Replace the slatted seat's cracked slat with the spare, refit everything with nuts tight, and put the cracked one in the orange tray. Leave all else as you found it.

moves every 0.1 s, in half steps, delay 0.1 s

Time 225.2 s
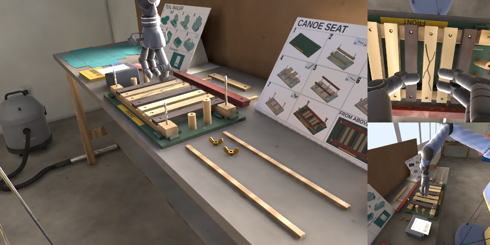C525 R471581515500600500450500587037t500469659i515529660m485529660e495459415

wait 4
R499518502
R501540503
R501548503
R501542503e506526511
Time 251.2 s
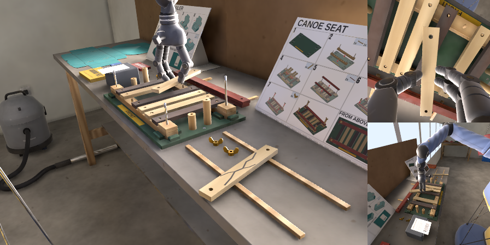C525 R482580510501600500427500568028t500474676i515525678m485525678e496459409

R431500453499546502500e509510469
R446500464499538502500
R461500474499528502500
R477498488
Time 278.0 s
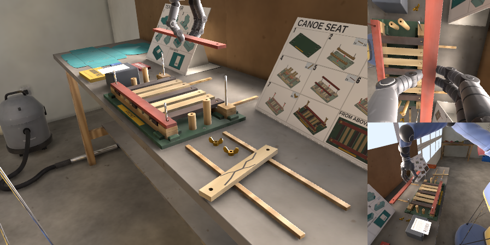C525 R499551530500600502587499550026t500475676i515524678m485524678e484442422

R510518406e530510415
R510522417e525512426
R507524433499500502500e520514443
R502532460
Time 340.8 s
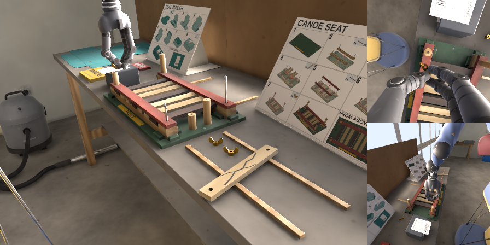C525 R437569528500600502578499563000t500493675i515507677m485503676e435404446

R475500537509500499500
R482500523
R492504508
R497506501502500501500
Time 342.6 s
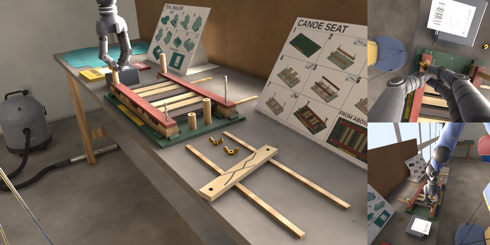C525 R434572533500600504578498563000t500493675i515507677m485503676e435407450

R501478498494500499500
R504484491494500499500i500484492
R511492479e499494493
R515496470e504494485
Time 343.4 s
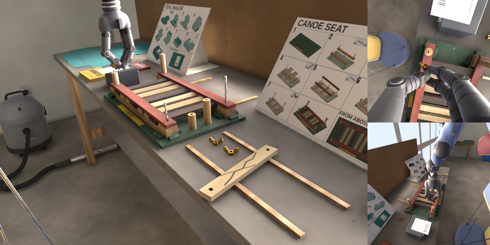C525 R439568525500600500578500563000t500493675i515507677m485503676e435403445

hold
hold
hold
hold
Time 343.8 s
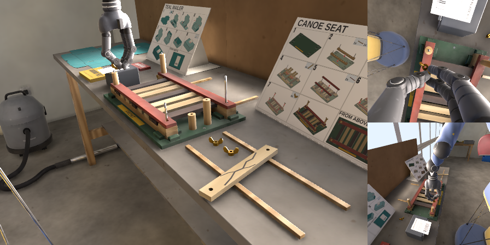C525 R439569525500600500578500563000t500493675i515507677m485503676e435403444

hold
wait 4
R488498517502500501500
R479500534506500501500
R474502541509500499500
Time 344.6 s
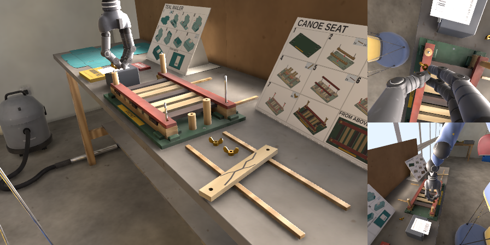C525 R438569527500600501578499563000t500493675i515507677m485503676e435403445

R476500535509500499500
R484500522
R494502508
R497506501
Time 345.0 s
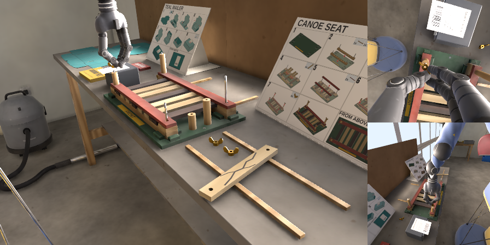C525 R434569533500600506578496563000t500493675i515506677m485503676e436405447

R498510499
R496510498
R496510498
R497510501
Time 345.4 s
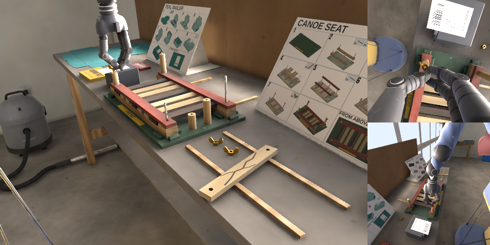C525 R434572533500600506578496563000t500493675i515506677m485503676e437406449

R497510501
Rt500513494
hold
hold
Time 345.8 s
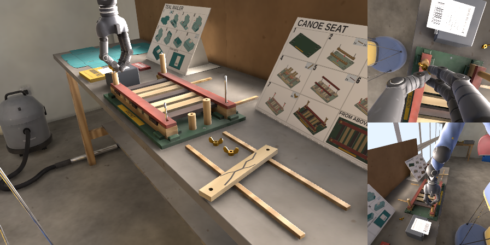C525 R435573533500600506578496563000t500493675i515506677m485503676e437407449

hold
hold
R493502497500526500500e504504502
R490500493500552500500e519512495
R486500492499576497500e566538483
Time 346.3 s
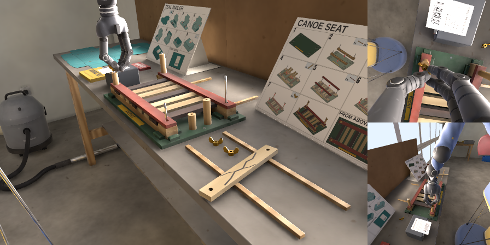C525 R435573533500600506581496558000t500493675i515506677m485503676e437407449

R484502491499592497500e576548485
R484500491498598499500
R481498494498598499500
R479498498499598497500
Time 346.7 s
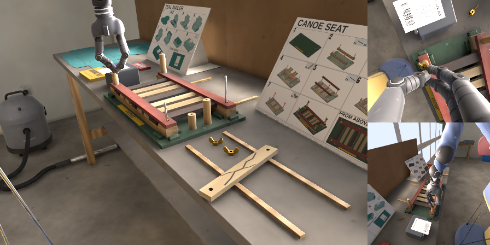C525 R432573531504600505600497491000t500493675i515506677m485503676e450415446

R480498502499598497500e513522516
R479498504498598499500e511522520
R481498509500600500500e515526520
R482498512500602500500e520532519
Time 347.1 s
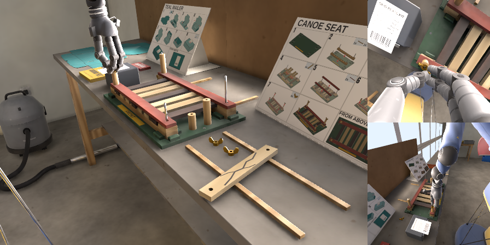C525 R429573530506600501576496435000t500493675i515506677m485503676e452418448

R483498514498604499500
R486498518499604497500
R489498519499606497500e525542517
R493498521500608500500e527542514
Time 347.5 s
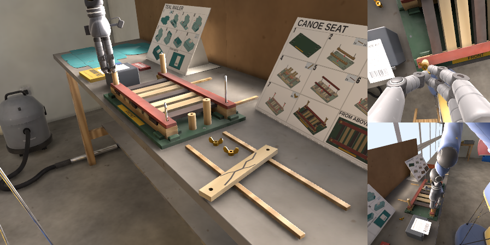C525 R425573533505600496503496400000t500493675i515506677m485503676e457427452

R497500523500608500500
R499500522500608500500
R502500520498608499500
R507500518498608499500e534548502
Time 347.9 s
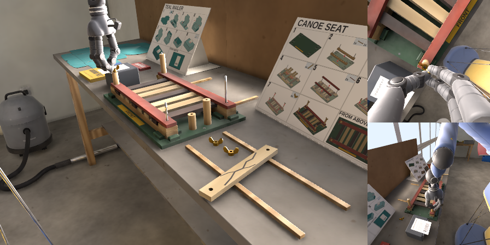C525 R425573536501600494439496421000t500493675i515506677m485503676e463434453

R510500517499608497500e534546497
R513500514499606497500e539548491
R515500511501608498500e544550484
R517500505500608500500e544548480
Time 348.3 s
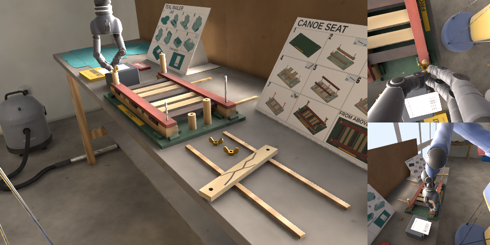C525 R427573540496600494400496495000t500493675i515506677m485503676e472445452

R519500502500608500500e543548477
R518498499499606497500e541548476
R515498496499604497500e537544475
R515500491500604500500e534540471
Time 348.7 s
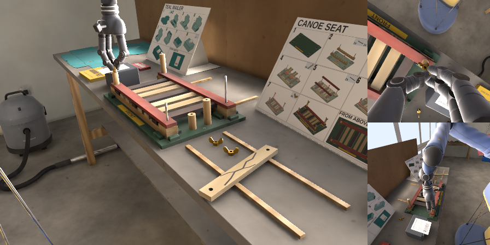C525 R431573541494600498419496559000t500493675i515506677m485503676e479452448

R514498488500602500500e532536472
R510498487500602500500e528534475
R506498485498600499500e525532478
R504498485498596499500e511502481
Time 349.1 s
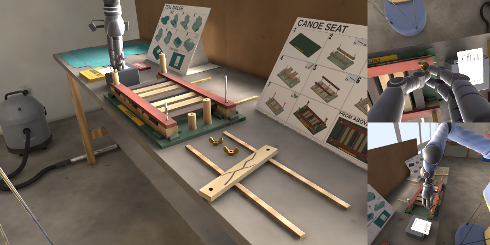C525 R434573539494600503480496598000t500493675i515506677m485503676e485460442

R502498486499590497500e500482485
R498498488501568498500e500488489
R499498493500534500500
hold
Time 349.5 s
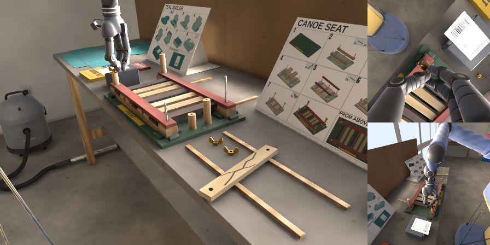C525 R435573535497600506544496590000t500493675i515506677m485503676e487459438

hold
Rt500510495i500488494m500493496
Rt500503498i500496498m500497499
Rt500499500i500501500m500501500
Rt500498500i500502500m500502500
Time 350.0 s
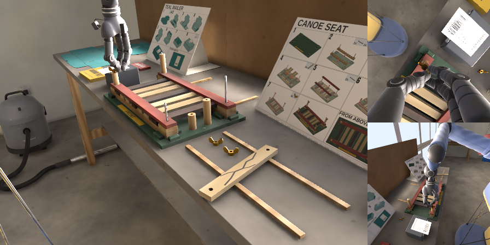C525 R435573535497600506545496589000t500493675i515507677m485503676e487459438

Rt500497500i500503500m500504500
R496498500498494499500t500496500i500504500m500505500
R491500501499472497500t500487501i500513500m500514501
R486502503497448497500t500480501i500523500m500522502
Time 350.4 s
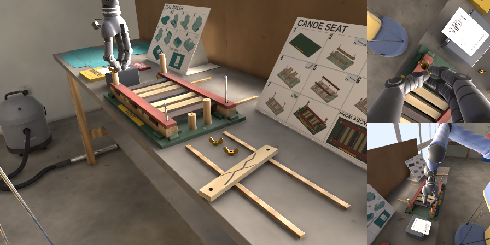C525 R435573535497600505544497590000t500489675i515510677m485507676e486459439

R481502503495432496500t500481501m500521502e479480524
R480502502495426496500t500488500i500512500m500514501e473474528
R480502502497424497500m500507500e472470525
R481502503497422497500t500498500i500500501e474474524
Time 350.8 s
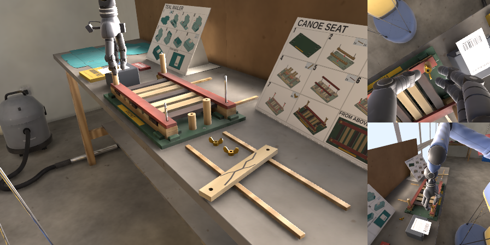C525 R432574535498600501494499600040t500468676i515532677m485530678e481453444

R487500501499414497500e478476516
R494500499501406498500e482476507
R498496499500402500500
R497498501500402500500e483474504
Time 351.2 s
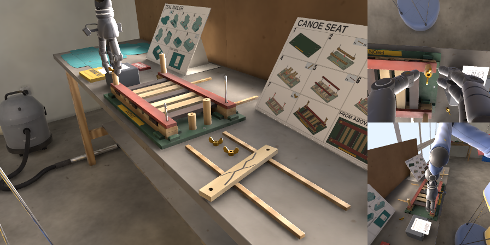C525 R430575535500600500436500577042t500467676i515532678m485532678e476447446

R497498501500402500500
R496498500502402501500e482472501
R498498499500400500500
R497496501500402500500
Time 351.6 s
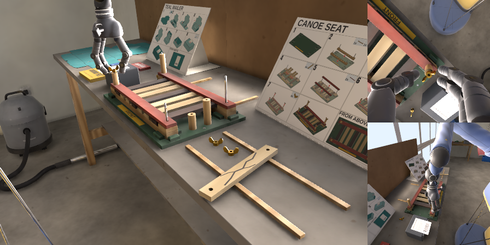C525 R430575536500600500401500516042t500467676i515532678m485532678e472440447

R497498501500402500500e479474504
R497498501502400501500
R497498501501400503500e475470502
R497498501499402502500
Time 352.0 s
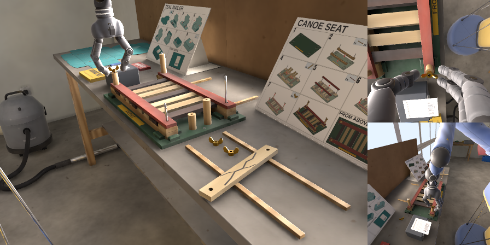C525 R430575536500600500411500455042t500467676i515532678m485532678e468436447

R498498499500402500500
R498498499502410501500e476476505
R498498499502442501500
R497498501500476500500
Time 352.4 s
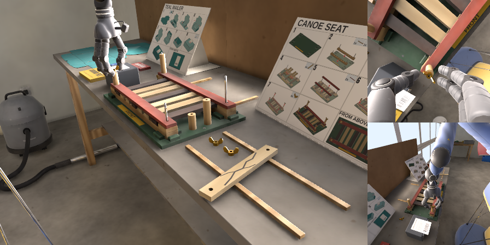C525 R430575535500600499460499408042t500467676i515532678m485532678e463429448

R497498501500496500500
hold
R497498501500494500500t500504500i500495500m500496500
R496498500500458500500t500505500i500494500
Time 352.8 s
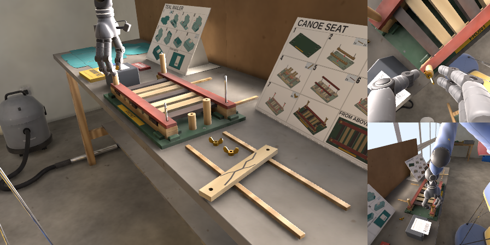C525 R430575535500600500470500405042t500467676i515532678m485532678e461428448

R496498500500420500500i500494500m500496500e475478507
R497498501502400501500t500505500i500494499m500496500
R497498501502398501500t500505500i500494499m500496500e464470508
R497498501500428500500t500505500i500495500m500496500
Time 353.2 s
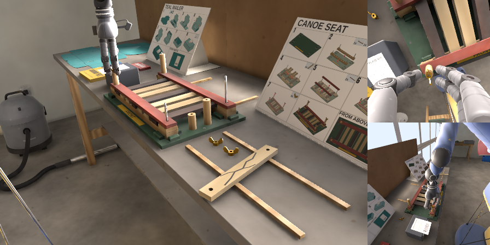C525 R430575536500600500526500403029t500473676i515524678m485526678e455423450

R497496501500468500500t500505500i500496500m500496500
Rt500504500i500496500m500496500
Rt500504500i500495500m500496500
Rt500504500m500496500
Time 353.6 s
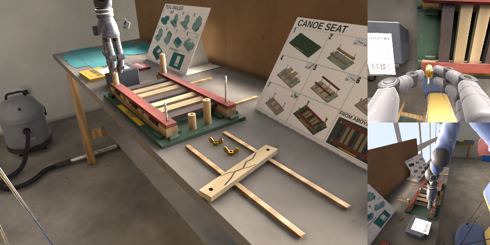C525 R430575536500600500547500412018t500479676i515519678m485522678e453421450

Rt500504500i500496500m500496500
Rt500504500i500495500m500496500
Rt500499500i500495500m500496500
Rt500499500i500499500m500496500
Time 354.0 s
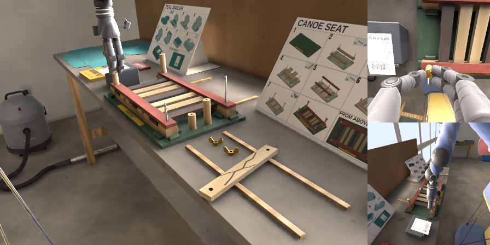C525 R430574536500600500547500412011t500483677i515514678m485518678e453421450

Rm500496500
Ri500501500m500496500
R497500501500502500500m500496500
R497500501501534498500m500496500
